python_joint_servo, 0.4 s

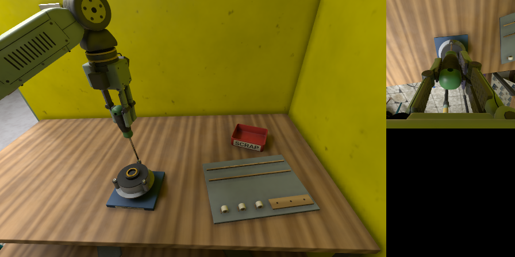R joints -67 112 68 85 69 112 -34, 693 171 254, 0 0 -100, 12 -99 0, 31. Torso joints 607. Base. Camera 359 -165 511, 75 30 -58, 33 -94 -6
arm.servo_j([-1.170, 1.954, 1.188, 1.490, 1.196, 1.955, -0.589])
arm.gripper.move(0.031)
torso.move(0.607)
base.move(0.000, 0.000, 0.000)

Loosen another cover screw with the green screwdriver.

arm.servo_j([-1.164, 1.951, 1.187, 1.474, 1.200, 1.959, 0.354])
arm.gripper.move(0.022)
torso.move(0.606)
